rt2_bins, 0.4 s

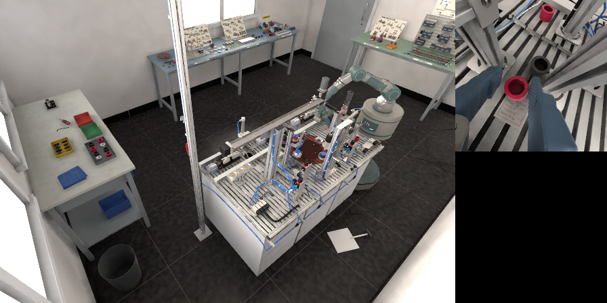R 497 -195 831, -16 65 -74, 97 24 0, 51. Base. Camera 2384 669 2240, -45 -57 -68, -78 62 0

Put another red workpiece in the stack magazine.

0 128 128 126 128 128 128 174 128 128 128
